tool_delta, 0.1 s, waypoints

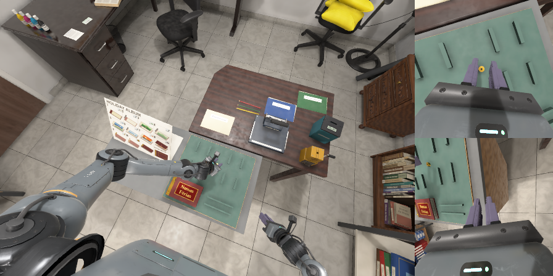R 282 875 -84, -21 86 48, 89 37 -27, 14. L 62 913 197, 44 82 36, 64 0 -77, 27. Base. Camera 979, 0 93 36, 100 0 0

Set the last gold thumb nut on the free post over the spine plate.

R500500500 L491499513500500501500 B500500500
